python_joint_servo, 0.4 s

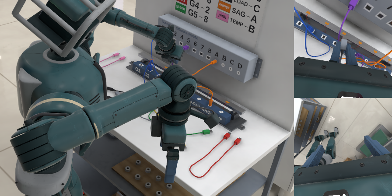R joints 7 123 20 109 -49 102 -153, 312 -366 412, 0 0 -100, 0 -100 0, 110. L joints 103 83 -110 113 49 -83 -85, 443 516 178, 33 53 -78, 86 -50 2, 15. Torso joints 486. Base. Camera 171 -1109 1090, 9 82 -56, 100 -5 8
right.servo_j([0.129, 2.142, 0.347, 1.906, -0.859, 1.779, -2.665])
right.gripper.move(0.110)
left.servo_j([1.796, 1.452, -1.915, 1.972, 0.864, -1.452, -1.488])
left.gripper.move(0.015)
torso.move(0.486)
base.move(0.000, 0.000, 0.000)

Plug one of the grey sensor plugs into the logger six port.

right.servo_j([0.128, 2.141, 0.347, 1.905, -0.860, 1.778, -2.665])
left.servo_j([1.794, 1.481, -1.880, 1.819, 0.895, -1.166, -1.892])
left.gripper.move(0.000)
